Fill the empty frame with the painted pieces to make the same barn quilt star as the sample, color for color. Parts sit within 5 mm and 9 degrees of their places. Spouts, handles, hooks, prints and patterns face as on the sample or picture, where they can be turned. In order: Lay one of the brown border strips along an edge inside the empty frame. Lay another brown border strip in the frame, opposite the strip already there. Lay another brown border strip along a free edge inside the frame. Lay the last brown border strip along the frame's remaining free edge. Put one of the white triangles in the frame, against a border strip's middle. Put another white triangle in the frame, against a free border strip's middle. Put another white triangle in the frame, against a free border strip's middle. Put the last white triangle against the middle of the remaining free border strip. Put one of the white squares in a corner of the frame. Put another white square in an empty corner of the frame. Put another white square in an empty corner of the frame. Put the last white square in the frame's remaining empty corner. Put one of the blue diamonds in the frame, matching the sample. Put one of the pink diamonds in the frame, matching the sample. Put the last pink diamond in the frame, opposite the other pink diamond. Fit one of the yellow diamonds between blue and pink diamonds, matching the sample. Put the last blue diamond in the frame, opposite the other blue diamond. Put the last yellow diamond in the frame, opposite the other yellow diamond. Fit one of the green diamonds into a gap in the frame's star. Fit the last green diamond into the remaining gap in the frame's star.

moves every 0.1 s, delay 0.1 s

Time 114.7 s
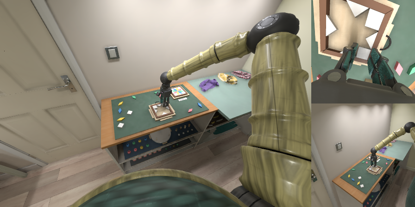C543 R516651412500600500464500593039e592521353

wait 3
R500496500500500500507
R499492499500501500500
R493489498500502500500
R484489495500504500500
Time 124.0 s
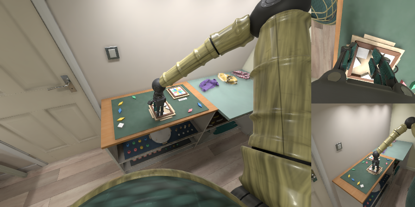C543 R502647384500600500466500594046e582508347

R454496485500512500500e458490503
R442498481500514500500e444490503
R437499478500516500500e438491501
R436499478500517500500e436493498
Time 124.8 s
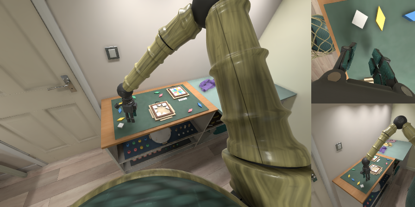C543 R453646367500600500509500600046e537501346

R456503485500511500500e459504492
R472506491500507500500e473505495
R486507496500504501500e486504498
R496506499e495503501
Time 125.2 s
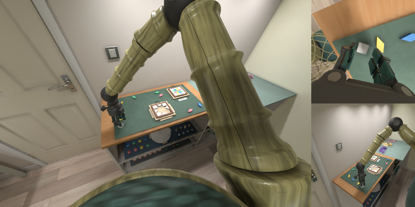C543 R436648361501600500524500597046e518502342

R500505500e499502502
Re500502501
hold
hold
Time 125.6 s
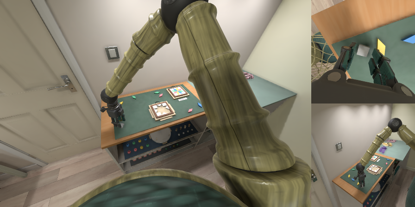C543 R435650361500600500524500597046e516504342

hold
hold
R500504500
R501509500
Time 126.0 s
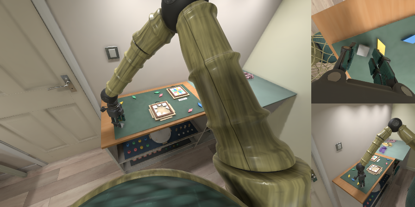C543 R435650361500600500524500597046e516504342

R500511500
R500511500
R500509499
R500506500
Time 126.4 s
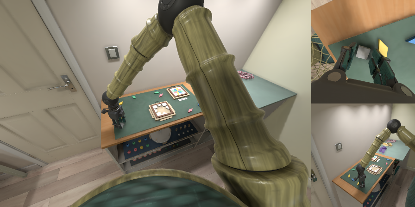C543 R436655361500600500524500597046e514506343

hold
hold
R500500499500500500483
hold
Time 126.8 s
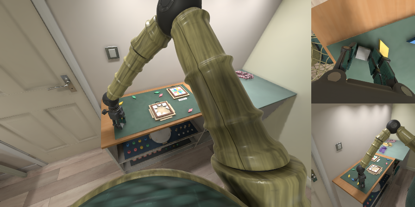C543 R436656361500600500524500597046e513507344

R500500500
hold
hold
R500500500500500500495
hold
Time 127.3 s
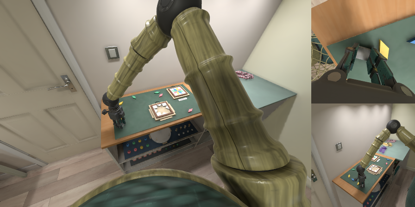C543 R436656361500600500524500597033e513507344

hold
R500494500
R500487500
R502481500e511490497
R505478501500502500500e515488496
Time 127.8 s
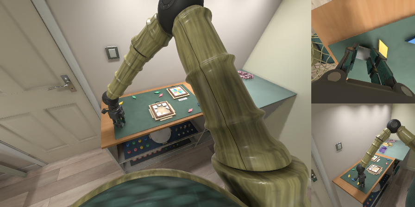C543 R436653361500600500524500597033e515505343

R516480505500506500500e520486496
R530485511500509500500e526485496
R546492517500514500500e532485497
R558498521500518500500e536487498
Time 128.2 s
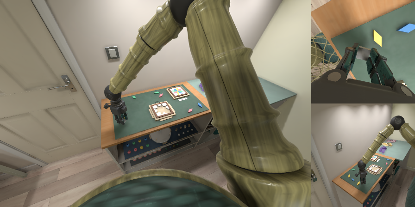C543 R443645363500600500532500595033e523499341

R563500522500520500500e538488498
R564500522500520499500
R565500523500521499500
R564500524500521499500
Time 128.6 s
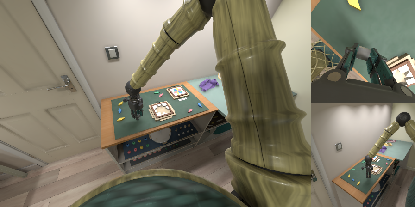C543 R469644373499600500558500582033e540494340

R565500524500520499500e539495497
R565500524500520499500
R564500523500520500500
R560500522500519499500
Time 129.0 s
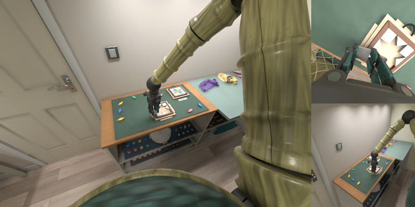C543 R498645384499600500580500560033e557491339

R549502518500516499500
R537505514500512499500e517503500
R521508508500507499500e508505503
R508509503e499504504
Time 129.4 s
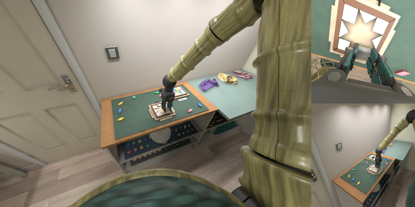C543 R520646392499600500592501538033e569492338

R501507501e496503503
R499504500e497502502
Re498501501
hold
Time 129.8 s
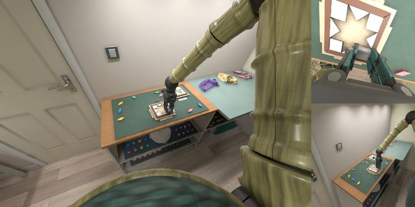C543 R523648393500600500593500536033e569493339

hold
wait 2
R500500500500501500500
R500501500
R499502500
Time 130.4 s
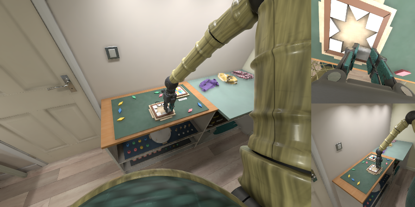C543 R522649393500600500593500536033e569493339

R499503500
R500503500
R500503500
R500503499
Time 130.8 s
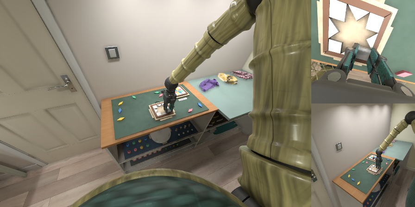C543 R522650393500600500593500536033e568494340

R502502498
R503501498
R503500498
R501500499500500500510
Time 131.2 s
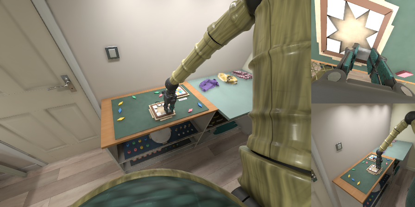C543 R523651392500600500593500536033e568494340

R500500500500500500506
hold
hold
hold
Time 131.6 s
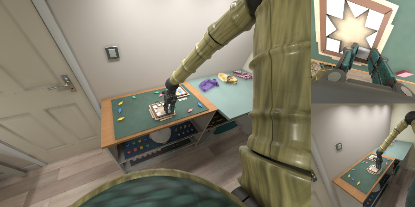C543 R523651392500600500593500536039e568494340

hold
R499496500
R500492500
R506488501
R515487504
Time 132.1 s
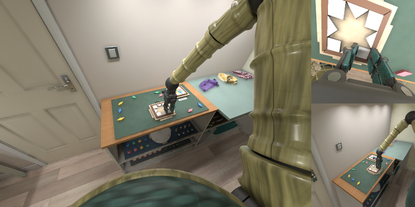C543 R523649392500600500593500536039e569493339

R531491510500501500500e530500494
R547496515500502500500e540505495
R558499518500502500500e545508494
R564500520500502500500e546511493
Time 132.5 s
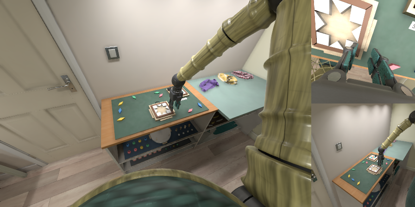C543 R536646396500600500594500534039e581493336

R565500520500502500500e545513492
R565500521500502499500e543514491
R566500521501502499500e541515491
R564500520501503499500e537515491
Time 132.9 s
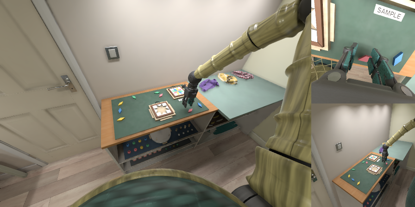C543 R565646406499600500595501532039e602499333

R555501517
R544503514500501499500
R528505510500501499500
R514507505
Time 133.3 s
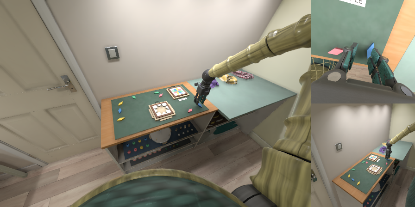C543 R587646412499600500596501529039e616506329

R504506502
R499505500
hold
hold
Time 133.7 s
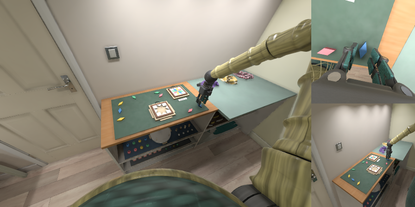C543 R593649415500600500596500528039e617509331

hold
hold
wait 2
R500504500500500500493
R500509500
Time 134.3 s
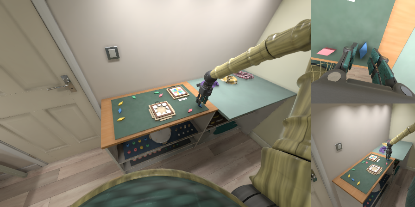C543 R593650415500600500596500528039e617508331

R500511500
R500511500
R500509500
R500505500
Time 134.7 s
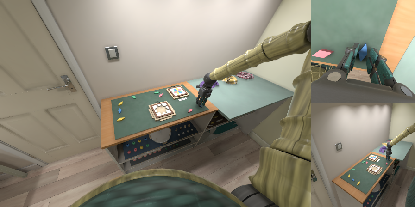C543 R593654415500600500596500528032e616511333

R499502500
hold
hold
R500499500500500500485
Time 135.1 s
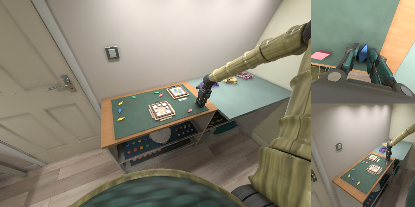C543 R593656415500600500596500528032e616512334

hold
hold
hold
hold
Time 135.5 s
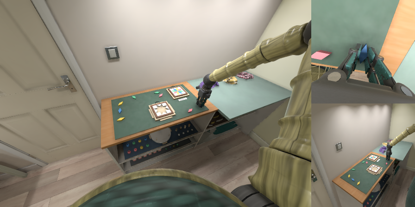C543 R593656415500600500596500528021e616512334

R499499499500500500495
hold
hold
R500495500
R500489500
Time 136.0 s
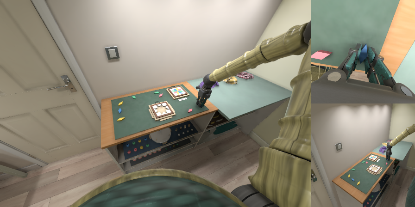C543 R593656415500600500596500528021e616512334

R498482499e504493491
R495479498
R487480496500498500500
R476483494500496500500
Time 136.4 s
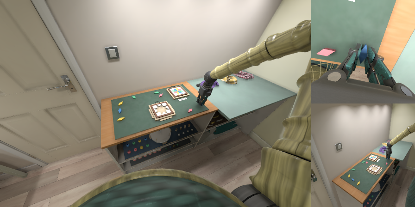C543 R592649415500600500596500528021e617508330

R461490490500493500500
R448496486500491500500e477488506
R440499484500490500500e472489509
R438500483500490500500e469490510
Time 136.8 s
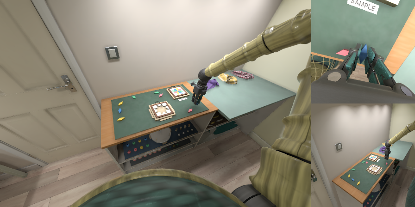C543 R576644410500600501593500537021e609502330

R437499483500489500500
R437499483500489501500
R438499483499490501500
R439500483499490501500e466496510
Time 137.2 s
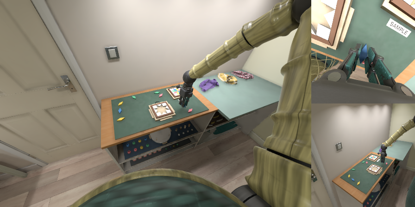C543 R549644403501600501585499552021e594497335

R440500484500490501500e467498509
R444501485500491500500e468499509
R456503488500493500500e473500508
R470505492500495501500e481502507
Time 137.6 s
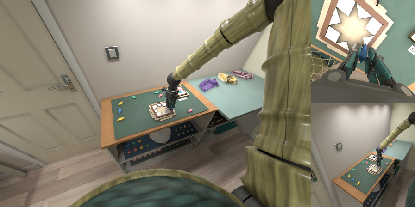C543 R523645395501600500577499564021e578495339

R484507496500497501500
R495508499
R499506500
R500504500
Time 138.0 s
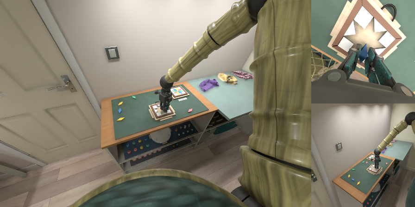C543 R515648393500600500573500568021e571497342

R500502500
hold
hold
hold
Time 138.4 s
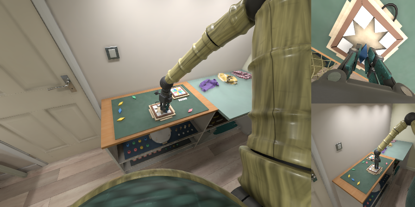C543 R515649393500600500574500568021e571497342

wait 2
R500501499
R500503499
R500503500
R500503500
R500503500
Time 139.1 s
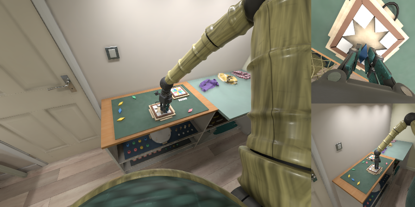C543 R515650393500600500574500568021e570498343

R500502499
R501501498
hold
R501500499
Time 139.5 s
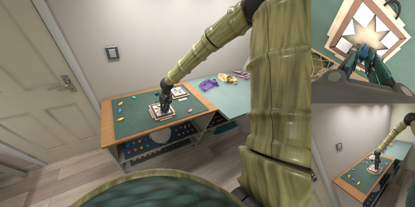C543 R515651393500600500574500568021e570498343

R500500500500500500510
R500500500500500500505
hold
hold
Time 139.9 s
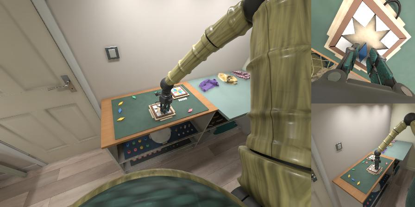C543 R515651392500600500574500568026e570498343

hold
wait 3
R499496500500500500512
R499492501500501500500
R499489506500505500500
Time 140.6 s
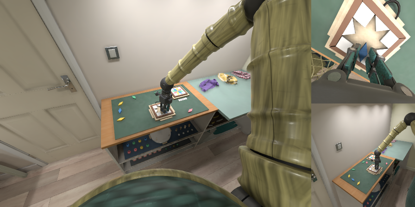C543 R515650392500600500574500568032e570498342

R499488515500511500500
R497491532500522500500
R495496547500532500500e483512512
R494500557499540500500
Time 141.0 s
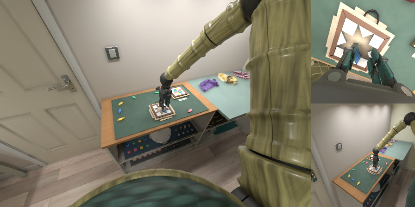C543 R514646403500600500588500547038e568497343

R494500562500544500500
R494499564501545500500
R493499563501544500500e467526519
R494502556501540500500e471527518
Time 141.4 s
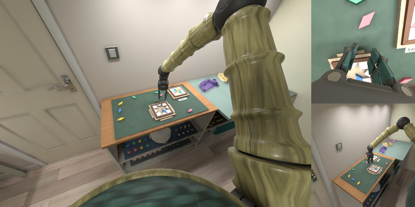C543 R512646430500600499599500483038e556506350

R496504546501533500500e474526516
R497506529501521500500e482519511
R498507515501511500500e490513507
R500507505e496506503
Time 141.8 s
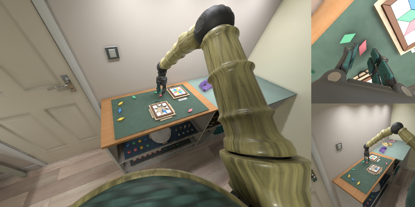C543 R510648447500600499583500444038e546517357

R501506501e499503501
Re500501500
hold
hold
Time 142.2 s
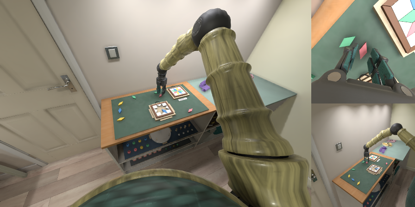C543 R510650448500600500582500443038e544519358

hold
hold
R499504499500500500494
R499508499
R500511499
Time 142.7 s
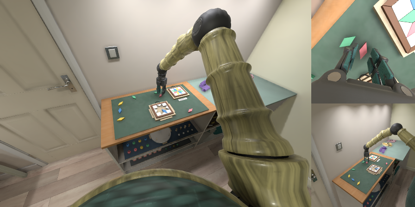C543 R510650448500600500582500443038e544519358

R500511500
R500509500
R500506500
hold
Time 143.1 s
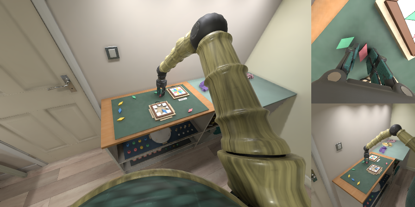C543 R510655448500600500582500443032e544522360

hold
R499499500500500500485
hold
R500500499
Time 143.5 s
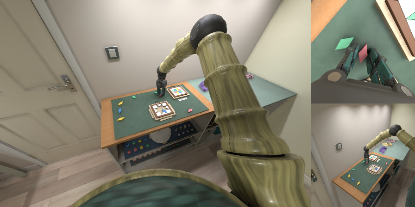C543 R510656448500600500582500443032e544522360

hold
hold
R500500500500500499496
hold
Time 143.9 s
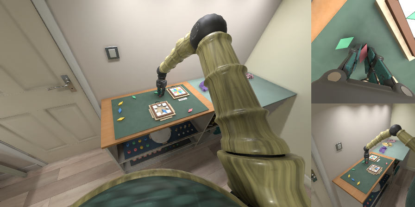C543 R510655447500600500582500443021e544522360

hold
R500495500
R500488500
R499481498
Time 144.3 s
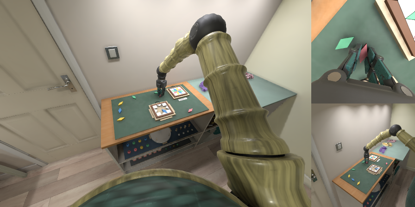C543 R510655447500600500582500443021e543522359

R500477494501501500500
R502479484501503499500e503475486
R503484471501504498500
R504491454502506498500
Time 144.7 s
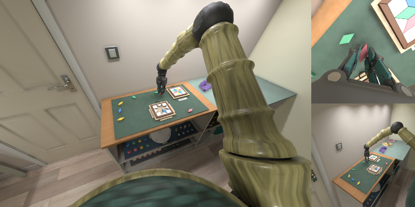C543 R510647446500600501581500442021e544514355

R506497442503507497500
R507499437504508496500
R507500438504508496500
R505502449502507497500e477476473
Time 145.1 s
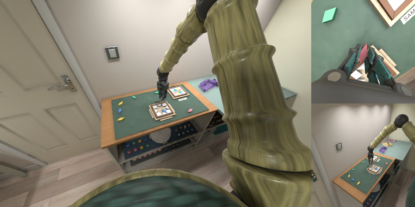C543 R513644421505600506574500433021e537497342

R504504463501505498500e484486483
R503506480500503498500e489495493
R501507492500501499500e494501500
R500507498
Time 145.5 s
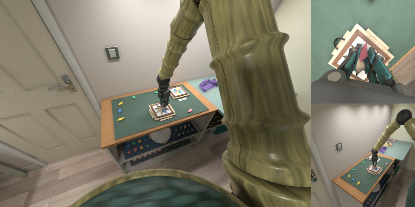C543 R515646404509599509569500427021e529489334

R500505500
hold
hold
hold
